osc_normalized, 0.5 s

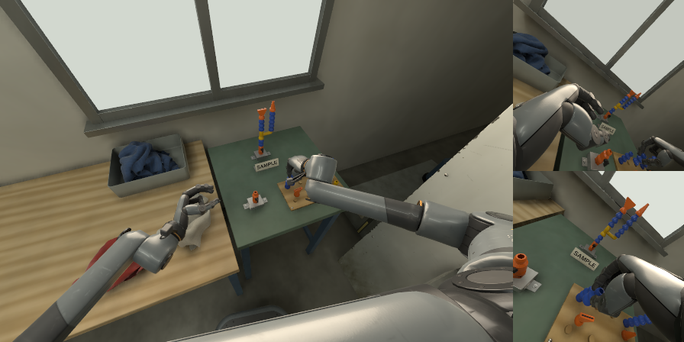R 565 -235 924, 7 -2 -100, 99 8 7, 8, tips 16 35 123, 25 58 124, 6 60 125, -13 42 57. L 488 68 995, 34 -92 -18, -94 -35 0, 33, tips 17 -22 124, 26 -72 125, 6 -72 125, -13 -40 67. Base. Head -10 51. Camera 126 -13 1543, 62 -11 -78, -17 -98 0

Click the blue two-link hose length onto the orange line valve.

[-0.094, 0.671, 0.156, 0.000, 0.013, -0.002, 1.00, 0.004, 0.013, -0.008, 0.000, -0.020, -0.010, 0.000, -0.013, -0.008, 0.000, 0.000, 0.000, 0.000, 0.000, 0.000, 0.000, 0.000, 0.000, 0.31, 0.000, 0.000, 0.000, 0.000, 0.000, 0.000, 0.000, 0.000, 0.000, 0.000, 0.000, 0.000, 0.000, 0.000, 0.000, 0.000, 0.000]
